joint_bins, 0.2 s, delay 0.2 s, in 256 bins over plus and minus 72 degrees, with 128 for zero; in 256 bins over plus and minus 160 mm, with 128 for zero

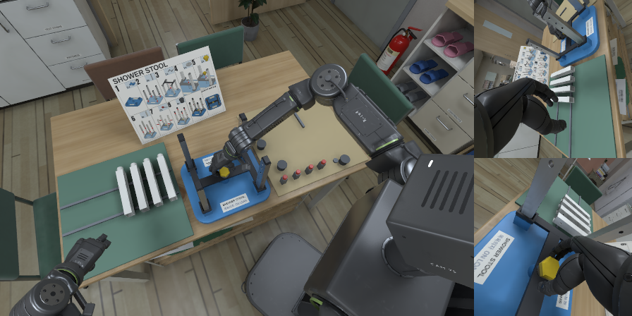R joints 99 26 -125 96 83 -34 26, 522 -56 848, -12 -14 -98, 65 74 -19, 48, tips 13 9 105, 20 70 105, 5 70 105, -8 33 54, -18 33 48. L joints 63 64 -50 78 102 -71 -74, 580 389 991, 33 11 -94, -28 96 1, 35, tips 13 -16 105, 20 -63 106, 5 -63 106, -8 -34 56, -18 -33 50. Torso joints 701. Base. Camera 254 223 1683, 28 -37 -88, -78 -63 2

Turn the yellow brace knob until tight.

119 123 141 112 142 103 71 133 128 132 128 128 125 128 128 125 128 128 128 128 129 128 129 128 128 128 128 128 128 128 110 128 128 128 128 128 128 128 128 128 128 128 128 128 128 128 128 128 128 128
